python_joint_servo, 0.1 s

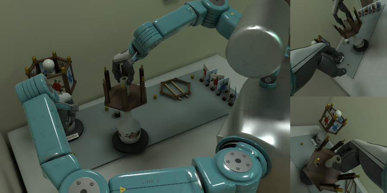R joints 122 19 -98 96 74 -86 89, 559 -54 307, 1 0 -100, 98 -20 1, 21, tips 14 30 124, 24 66 125, 7 65 125. L joints 102 47 -71 81 104 -77 -25, 578 220 313, 0 0 -100, -50 87 0, 34, tips 15 -22 124, 24 -71 125, 7 -71 125. Torso joints 255. Base. Camera 2 682 927, 43 -67 -60, -86 -51 -5
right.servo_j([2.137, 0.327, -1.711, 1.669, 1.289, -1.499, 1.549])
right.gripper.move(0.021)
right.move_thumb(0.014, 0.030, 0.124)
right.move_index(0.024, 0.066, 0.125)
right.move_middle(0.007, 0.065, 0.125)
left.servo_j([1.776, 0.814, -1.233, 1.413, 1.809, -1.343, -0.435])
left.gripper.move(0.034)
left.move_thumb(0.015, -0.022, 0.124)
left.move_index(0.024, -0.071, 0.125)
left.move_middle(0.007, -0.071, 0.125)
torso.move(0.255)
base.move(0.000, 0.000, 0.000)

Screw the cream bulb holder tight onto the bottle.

right.servo_j([2.151, 0.136, -1.757, 1.455, 1.376, -1.751, 1.920])
right.gripper.move(0.006)
right.move_thumb(0.017, 0.043, 0.120)
right.move_index(0.023, 0.059, 0.123)
right.move_middle(0.006, 0.058, 0.123)
left.servo_j([1.776, 0.813, -1.233, 1.410, 1.810, -1.343, -0.437])
left.move_thumb(0.016, -0.022, 0.124)
